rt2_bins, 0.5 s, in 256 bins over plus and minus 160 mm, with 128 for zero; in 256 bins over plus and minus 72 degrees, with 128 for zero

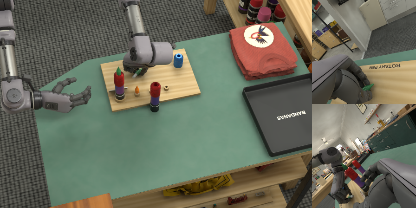R 268 -53 914, -59 78 -23, 80 60 0, 48, tips 15 15 124, 23 79 125, 5 78 125, -11 40 66, -27 38 59. L 188 163 829, -1 1 -100, 81 59 0, 12, tips 15 -31 125, 21 -57 126, 5 -59 125, -11 -40 66, -27 -37 59. Base. Camera 1286 -96 2321, -53 16 -83, 25 97 3

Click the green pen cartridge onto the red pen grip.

0 128 128 128 128 128 128 127 128 128 128 128 128 128 128 128 128 128 128 128 128 128 128 128 128 146 128 128 139 255 128 119 126 128 130 127 128 132 127 128 128 126 128 128 126 128 128 128
